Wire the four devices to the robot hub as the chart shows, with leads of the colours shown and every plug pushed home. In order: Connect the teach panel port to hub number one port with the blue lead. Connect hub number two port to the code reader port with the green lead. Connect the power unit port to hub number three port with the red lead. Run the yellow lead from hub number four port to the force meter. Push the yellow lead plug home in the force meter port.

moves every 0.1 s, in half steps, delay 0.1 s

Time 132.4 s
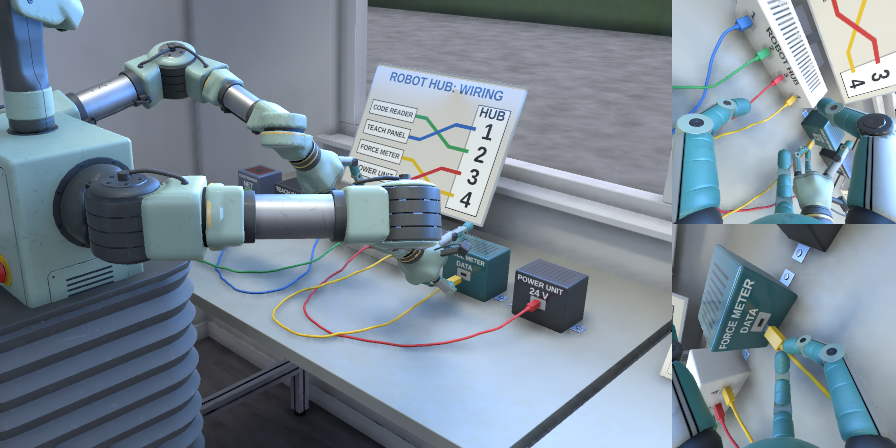C521 R554659582553568551453573451074t500383622i509502643m492502643e523588488 L504626605547574548552432551084t500550647i543475646m457475646e420561613

R496496498
hold
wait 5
R501494503499500502500
R502494505
R506492507
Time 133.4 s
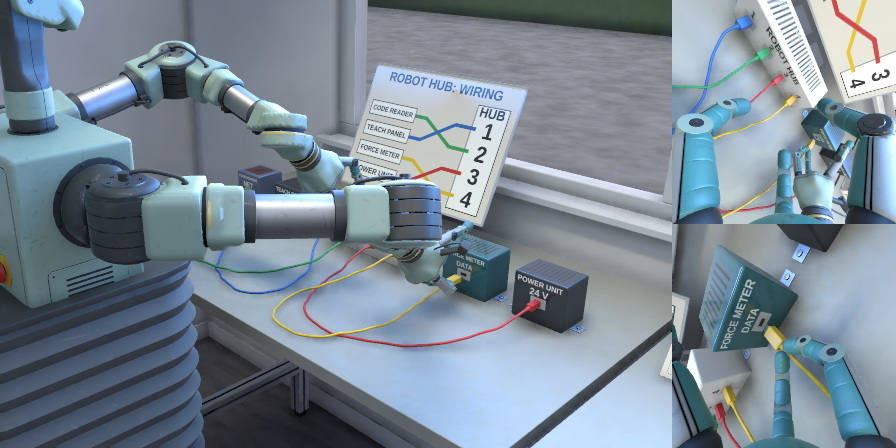C521 R554659582552568551452573451074t500383622i509502643m492502643e523587488 L504626605547574548553432551084t500550647i543475646m457475646e420561613

R504494506
R506496507
R505496509e497496518
R505498509
R507494509
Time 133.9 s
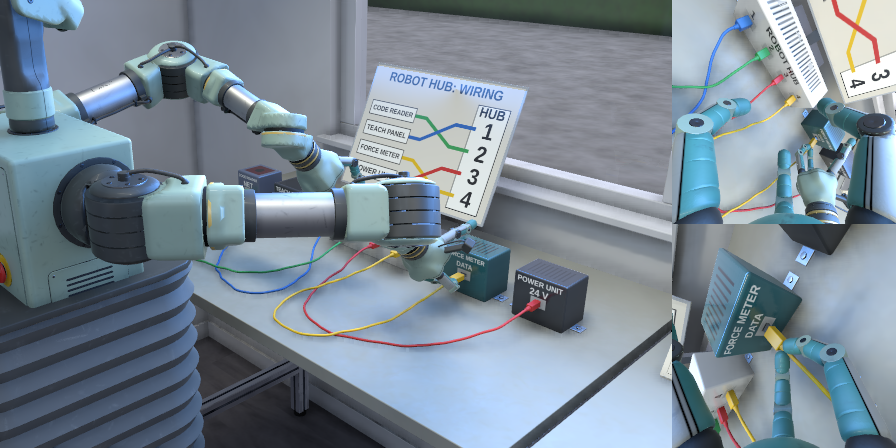C521 R555658583552569551452573451074t500383622i509502643m492502643e523587489 L504626605547574548553432551084t500550647i543475646m457475646e420561613

R505498509
hold
hold
hold
hold
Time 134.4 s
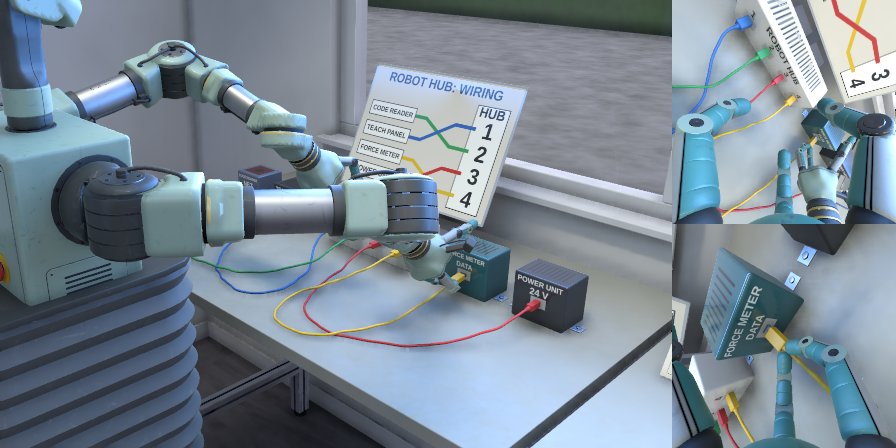C521 R556658584552569551452572451075t500383622i509505644m492505644e522587491 L504626605547573548552432551084t500550647i543475646m457475646e420561613

hold
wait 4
R502490505
R502486505
R504484506
R504486506
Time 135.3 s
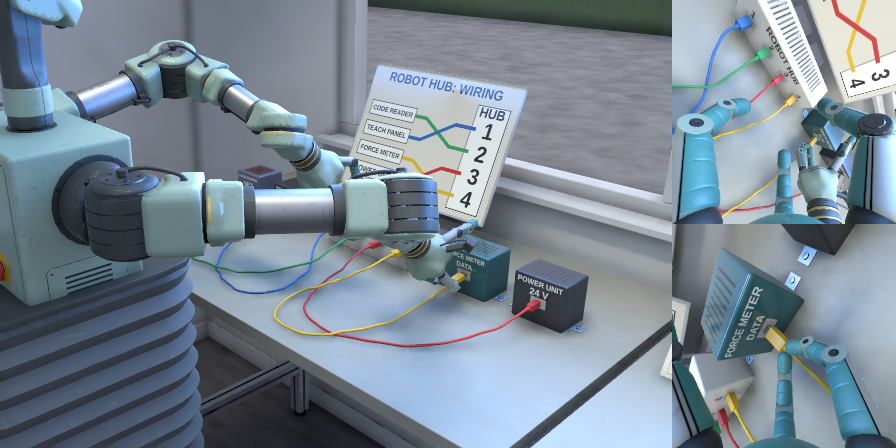C521 R556658584552569551452572451076t500383622i509506644m492506644e523586491 L504626605547573548553432551084t500550647i543475646m457475646e420561613

R506486507
hold
R506488507
hold
hold
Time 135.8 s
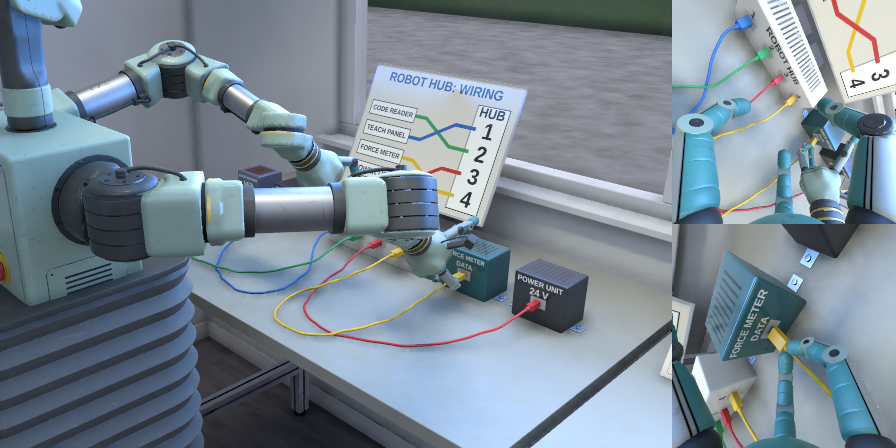C521 R556657584551569551451572451077t500383622i509507644m492507644e522585491 L504626605548573548552432551084t500550647i543475646m457475646e420561613

hold
R505494509
R509494510
R510492513
R512492514
R514490514
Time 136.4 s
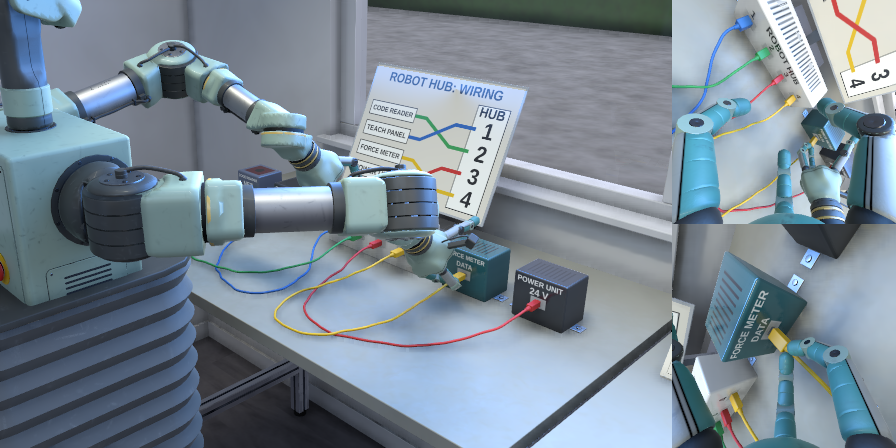C521 R557657585551570550451572450078t500383622i509508644m492508644e522586491 L504626605548573548552432551084t500550647i543475646m457475646e420561613

R512492514
R509492510
hold
hold
R506496507
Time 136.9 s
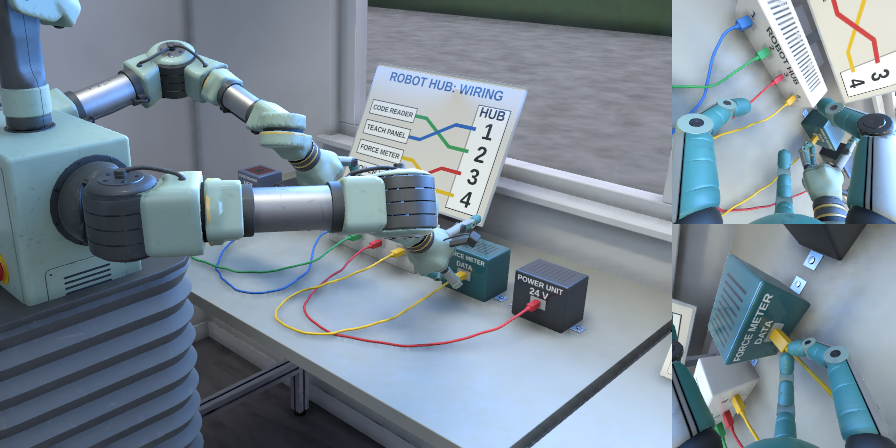C521 R558656585551570550451572450079t500383622i509509644m492509644e522585492 L504626605548573548552432551084t500550647i543475646m457475646e420561613

R504496506
R503496503
R501496503
hold
hold
hold
